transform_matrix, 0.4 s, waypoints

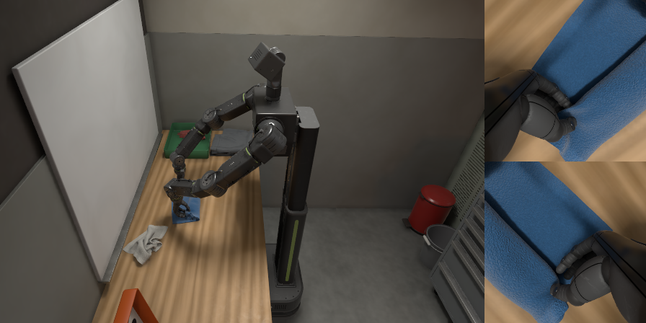R 470 -124 31, -70 -1 -71, 70 16 -69, 14, tips 12 26 105, 18 53 106, 3 53 105, -11 53 102, -23 54 92. L 458 52 32, -69 -7 -72, -72 8 69, 7, tips 12 -33 102, 17 -52 104, 3 -53 104, -10 -51 102, -23 -52 91. Base. Camera 214 1279 1254, -2 -81 -59, -100 1 2
right matrix: -0.120 0.704 -0.699 0.470 0.987 0.159 -0.010 -0.124 0.104 -0.692 -0.715 0.031; gripper: 0.014; thumb: 0.012 0.026 0.105; index: 0.018 0.053 0.106; middle: 0.003 0.053 0.105; ring: -0.011 0.053 0.102; little: -0.023 0.054 0.092
left matrix: -0.005 -0.721 -0.693 0.458 -0.994 0.077 -0.073 0.052 0.106 0.689 -0.717 0.032; gripper: 0.007; thumb: 0.012 -0.033 0.102; index: 0.017 -0.052 0.104; middle: 0.003 -0.053 0.104; ring: -0.010 -0.051 0.102; little: -0.023 -0.052 0.091
base: 0.000 0.000 0.000

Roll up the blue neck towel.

right matrix: -0.120 0.704 -0.700 0.470 0.987 0.159 -0.010 -0.124 0.104 -0.692 -0.714 0.032
left gripper: 0.005; thumb: 0.013 -0.033 0.104; index: 0.018 -0.052 0.105; middle: 0.003 -0.051 0.105; ring: -0.010 -0.047 0.102; little: -0.023 -0.050 0.091
